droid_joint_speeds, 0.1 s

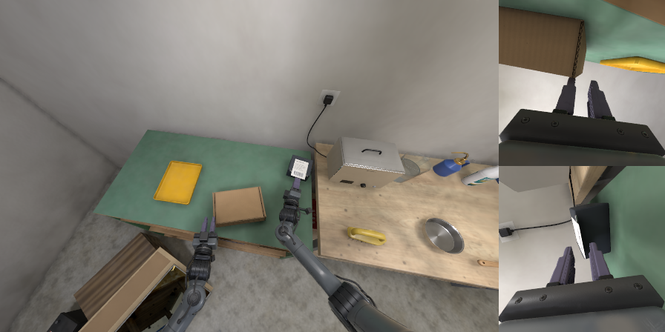R joints 3 8 -29 70 53 -8 -68, 563 -310 85, 85 -48 -21, -18 10 -98, 28. L joints -19 20 -35 101 28 -7 12, 434 142 93, 94 -14 -33, 14 99 -1, 24. Torso joints 697. Base. Camera 227 -10 875, 51 -8 -86, -15 -99 0

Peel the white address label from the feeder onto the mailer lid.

[0.45, 0.00, 0.17, -0.62, -0.33, 0.07, 0.24, 0.70, 0.01, -0.01, 0.00, -0.01, 0.00, 0.00, 0.00, 0.75, 0.000, 0.000, 0.000, 0.00]
